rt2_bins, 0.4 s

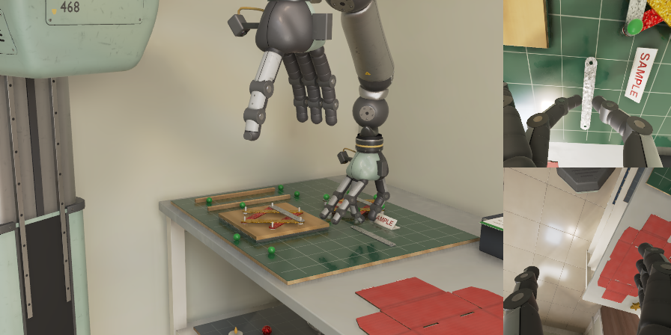R 513 -21 358, 0 0 -100, 0 100 0, 126, tips 0 -75 145, 23 74 147, 0 74 147, -23 74 147. L 360 543 54, 1 1 -100, 43 90 1, 12, tips 0 16 145, 23 -101 131, 0 -14 147, -23 -102 129. Base. Camera 948 -688 487, -58 78 -24, 81 59 0

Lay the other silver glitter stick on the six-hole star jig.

0 128 128 128 128 128 128 0 128 128 128 128 128 128 128 128 128 128 128 128 129 127 112 128 128 128 231 128 128 128 128 128 128 128 129 128 128 128 128 128 128 128
